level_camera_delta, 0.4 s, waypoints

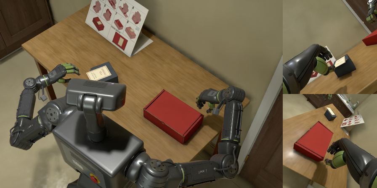R 275 1335 920, -1 100 4, -75 -4 66, 25, tips 14 27 124, 21 67 125, 4 67 125, -12 68 122, -27 70 109. L -353 1369 1149, 72 60 36, -53 80 -28, 30, tips 15 -25 124, 21 -69 125, 4 -69 125, -12 -70 122, -28 -72 109. Base. Camera 1497, -1 80 60, 100 1 0

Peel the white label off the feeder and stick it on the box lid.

R507507480496500499501t500500500i500500500m500500500r500500500l500500500 L523548518501500497499t500500499l500501500 B500500500
